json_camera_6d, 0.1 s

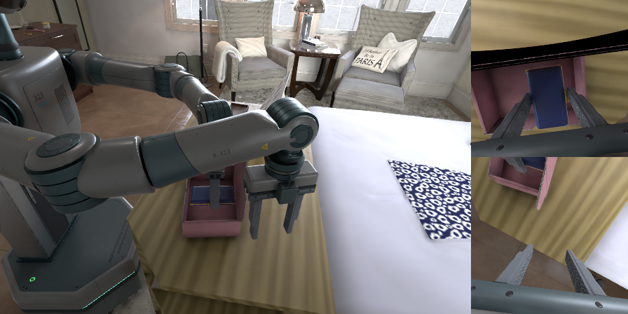R 78 157 574, -4 81 59, 97 -10 20, 68. L -63 110 777, -5 80 59, 8 59 -80, 74. Base. Camera 641, 4 -81 -59
{"right": {"position": [0.078, 0.157, 0.574], "rotation": [-0.223, -0.578, 0.785, 0.974, -0.100, 0.203], "gripper": 0.068}, "left": {"position": [-0.063, 0.110, 0.777], "rotation": [0.995, -0.008, 0.099, 0.085, 0.594, -0.800], "gripper": 0.074}, "base": [0.000, 0.000, 0.000]}

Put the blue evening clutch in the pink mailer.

{"right": {"position": [0.078, 0.157, 0.574], "rotation": [-0.223, -0.578, 0.785, 0.974, -0.100, 0.203], "gripper": 0.068}, "left": {"position": [-0.060, 0.116, 0.769], "rotation": [0.997, -0.006, 0.078, 0.066, 0.592, -0.804], "gripper": 0.069}, "base": [0.000, 0.000, 0.000]}
